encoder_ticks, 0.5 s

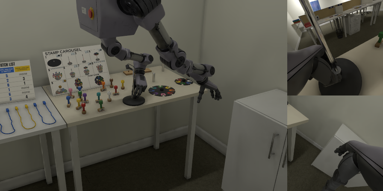R joints 33 -16 36 152 35 -157, 605 16 890, 0 0 -100, 100 0 0, 96, tips 15 -12 123, 26 105 124, 5 106 125, -16 106 122, -40 102 103. L joints 15 18 52 48 -100 -106, 310 358 843, -34 5 -94, 14 99 0, 21, tips 15 -27 124, 22 -63 126, 5 -63 125, -12 -43 55, -28 -40 51. Torso joints 668. Base. Camera -495 -1166 1608, 45 79 -41, 87 -49 1
2427,1868,2454,3774,2448,258,96,15,-12,123,26,105,124,5,106,125,-16,106,122,-40,102,103,2222,2258,2645,2591,909,844,21,15,-27,124,22,-63,126,5,-63,125,-12,-43,55,-28,-40,51,668,0,0,2048

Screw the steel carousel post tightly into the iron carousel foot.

2427,1868,2454,3776,2448,257,96,15,-12,123,26,105,124,5,106,125,-16,106,122,-40,102,103,2261,2217,2594,2475,869,734,23,15,-26,124,22,-64,126,5,-64,125,-12,-42,56,-27,-40,52,668,0,0,2048
